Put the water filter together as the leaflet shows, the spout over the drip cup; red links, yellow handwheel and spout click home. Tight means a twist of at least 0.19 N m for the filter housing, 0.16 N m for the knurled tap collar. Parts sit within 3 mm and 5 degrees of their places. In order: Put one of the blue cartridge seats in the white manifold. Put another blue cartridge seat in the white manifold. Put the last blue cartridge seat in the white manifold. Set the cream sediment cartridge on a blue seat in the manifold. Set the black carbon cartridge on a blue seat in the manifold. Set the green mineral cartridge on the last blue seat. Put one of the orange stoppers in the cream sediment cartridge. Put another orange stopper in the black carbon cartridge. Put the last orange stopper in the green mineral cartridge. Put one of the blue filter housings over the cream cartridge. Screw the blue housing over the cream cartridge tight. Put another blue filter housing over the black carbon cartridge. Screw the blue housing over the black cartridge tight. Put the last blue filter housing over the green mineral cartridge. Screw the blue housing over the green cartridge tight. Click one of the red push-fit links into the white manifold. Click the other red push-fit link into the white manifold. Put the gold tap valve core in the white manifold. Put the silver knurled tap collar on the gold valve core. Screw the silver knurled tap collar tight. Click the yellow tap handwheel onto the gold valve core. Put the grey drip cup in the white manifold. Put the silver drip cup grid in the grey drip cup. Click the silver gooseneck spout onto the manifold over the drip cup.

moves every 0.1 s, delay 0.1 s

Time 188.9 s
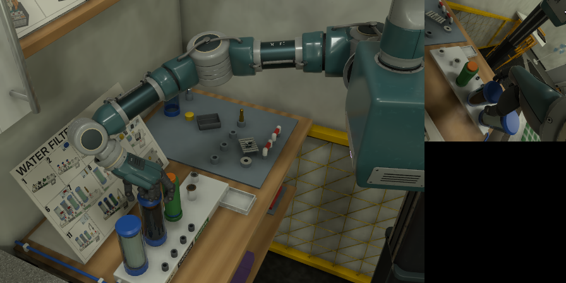C540 R460692434500600500600500501067t514506624i523588626m506588626r490540566l479539560e498624474

hold
R502500499500501500500t501503500i500499500m500496500
R502500499500502500500t501504500i500498500m500495500
R502500499500503500500t500504500m500495500
R501499499500503500500t500504500i500498500m500495500
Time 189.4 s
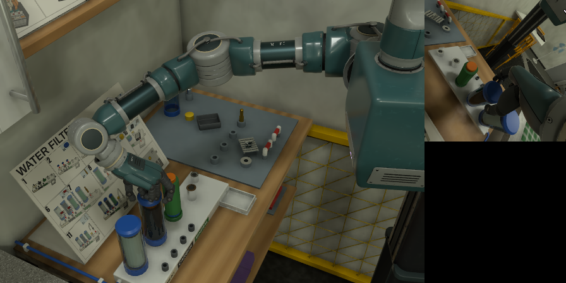C540 R460692434500600500600500499062t515509624i523587626m506584626r490540566l479539560e498624474

R501499499500503500500t500504500i500498500m500495500
R501500499500504500500t500504500m500494500
R501500499500507500500t500504500i500498500m500500499
R501500499500513500500t500499500i500497499
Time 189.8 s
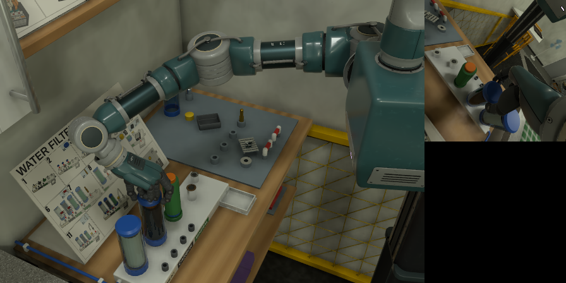C540 R460692434501600500600499492055t515512624i523585626m506581626r490540566l479539560e499625476

R501500499500529500500
R501500500500545500500i500496500e511504537
R501499501500554500500t501501500i500499500
R502499500500556500500t501508499i500496500m500497500r500500499l500500499e520500551
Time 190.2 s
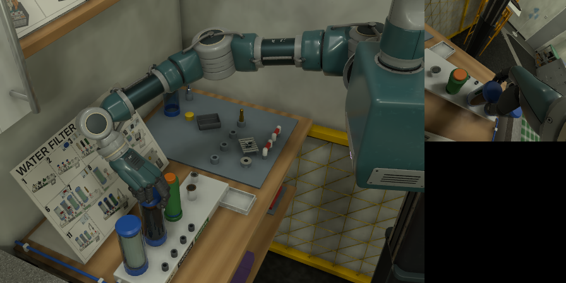C540 R460693434500600500585500448055t515511624i524582625m506581625r490540566l479539560e501626484

R501499499500556500500t501516498i499493499m500492499r500500497l500500497
R501499499500556500500t501521497i499490499m500490498l501500497e525493547
R501499499499556501500t502519497r500500497
R501498499499554501500t502521497i499489499m499489498r500500497l501501497e521480533
